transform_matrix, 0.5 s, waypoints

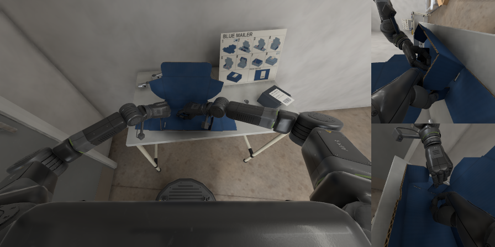R 483 -3 16, 12 24 -96, 42 87 27, 0, tips 32 78 95, 25 97 125, 6 40 64, -10 38 59, -22 37 54. L 510 114 51, 72 2 -69, -4 100 0, 0, tips 15 -40 123, 17 -52 125, 7 -45 62, -10 -43 56, -22 -41 51. Base. Head 0 55. Camera 83 1 588, 54 0 -84, 0 -100 0
right matrix: -0.898 0.424 0.116 0.483 0.440 0.866 0.239 -0.003 0.001 0.266 -0.964 0.016; gripper: 0.000; thumb: 0.032 0.078 0.095; index: 0.025 0.097 0.125; middle: 0.006 0.040 0.064; ring: -0.010 0.038 0.059; little: -0.022 0.037 0.054
left matrix: -0.690 -0.038 0.723 0.510 -0.029 0.999 0.025 0.114 -0.723 -0.003 -0.691 0.051; gripper: 0.000; thumb: 0.015 -0.040 0.123; index: 0.017 -0.052 0.125; middle: 0.007 -0.045 0.062; ring: -0.010 -0.043 0.056; little: -0.022 -0.041 0.051
base: 0.000 0.000 0.000
head: -0.001 0.959

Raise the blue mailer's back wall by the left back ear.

right matrix: -0.838 0.543 0.051 0.431 0.545 0.835 0.081 -0.059 0.001 0.096 -0.995 0.093; thumb: 0.032 0.078 0.094; index: 0.029 0.109 0.122; middle: 0.006 0.040 0.065; little: -0.022 0.037 0.055
left matrix: -0.693 -0.041 0.719 0.512 -0.027 0.999 0.031 0.116 -0.720 0.003 -0.694 0.045; thumb: 0.019 -0.060 0.115; index: 0.021 -0.032 0.115; little: -0.021 -0.041 0.052
